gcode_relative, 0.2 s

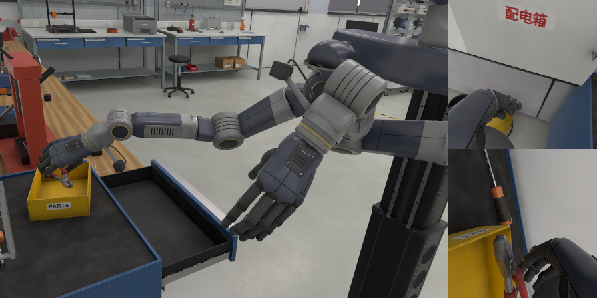R 658 -611 212, 16 -65 -74, 98 17 7, 41, tips 14 18 124, 22 76 125, 5 73 126, -12 66 122, -27 68 109. L 498 -4 417, 14 -60 -79, -79 -55 27, 96, tips 15 12 123, 21 -106 124, 4 -106 125, -13 -107 122, -28 -104 102. Camera 837 382 729, -55 -73 -41, -82 57 8

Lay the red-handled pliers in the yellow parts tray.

T1 G91 G1 X2.2 Y-15.2 Z-0.9 A0.4 B0.1 C-5.6 S26.1
